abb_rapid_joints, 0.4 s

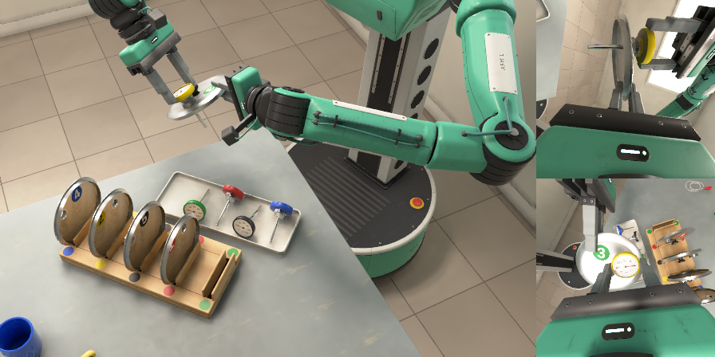R joints 118 19 -127 76 -20 60 102, 659 -14 311, -16 56 -81, 96 27 0, 51. L joints 75 43 -75 100 133 -45 35, 590 25 299, -4 -94 -35, 3 -35 94, 11. Torso joints 649. Camera 1144 724 1095, -45 -45 -77, -72 70 1
T_ROB_R: MoveAbsJ [118.3,18.8,-127.2,75.9,-19.5,60.4,102.5], vmax, fine, tool0;
T_ROB_R: g_MoveTo 51.3;
T_ROB_L: MoveAbsJ [75.2,43.3,-74.9,100.4,132.8,-45.4,35.1], vmax, fine, tool0;
T_ROB_L: g_MoveTo 11.1;
Set_torso [648.6];

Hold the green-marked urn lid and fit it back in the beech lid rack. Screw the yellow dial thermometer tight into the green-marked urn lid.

T_ROB_R: MoveAbsJ [119.9,17.5,-130.5,76.1,-15.9,59.6,146.7], vmax, fine, tool0;
T_ROB_R: g_MoveTo 48.7;
T_ROB_L: MoveAbsJ [75.0,43.3,-74.8,100.5,132.9,-45.3,34.8], vmax, fine, tool0;
T_ROB_L: g_MoveTo 0.0;
Set_torso [649.5];
